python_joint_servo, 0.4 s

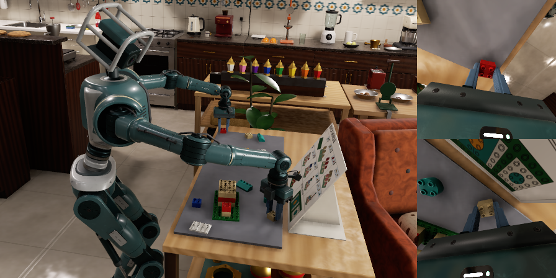R joints 87 46 -103 57 -83 75 -18, 569 -406 30, 0 1 -100, 47 -88 0, 30. L joints 84 45 -99 54 -85 78 -89, 573 410 30, -1 0 -100, -99 13 1, 30. Torso joints 374. Base. Camera 93 -1508 811, 19 90 -39, 98 -19 3
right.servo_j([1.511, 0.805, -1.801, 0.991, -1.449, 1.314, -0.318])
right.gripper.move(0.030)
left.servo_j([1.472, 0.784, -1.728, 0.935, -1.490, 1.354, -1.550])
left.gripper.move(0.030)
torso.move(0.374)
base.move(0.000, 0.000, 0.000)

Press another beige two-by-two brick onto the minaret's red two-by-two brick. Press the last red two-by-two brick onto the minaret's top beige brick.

right.servo_j([1.613, 0.948, -1.799, 1.269, -1.492, 1.388, -0.346])
right.gripper.move(0.020)
left.servo_j([1.506, 0.791, -1.727, 0.990, -1.496, 1.384, -1.477])
left.gripper.move(0.020)
